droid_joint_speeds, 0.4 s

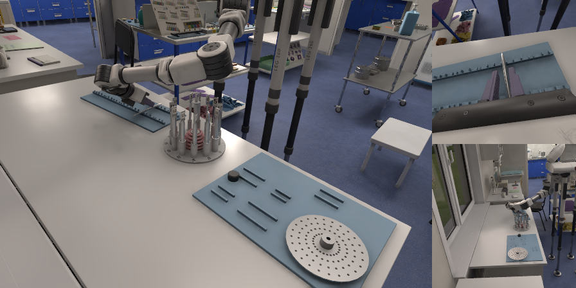R joints -39 77 107 98 59 94 112, 549 -129 49, -76 -11 -64, -14 99 0, 20. Torso joints 649. Base. Camera 1138 751 529, -64 -56 -53, -69 72 7

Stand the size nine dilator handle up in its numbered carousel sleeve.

[0.02, -0.06, 0.05, -0.07, 0.06, -0.03, 0.05, 0.82, 0.000, 0.000, 0.000, 0.000]
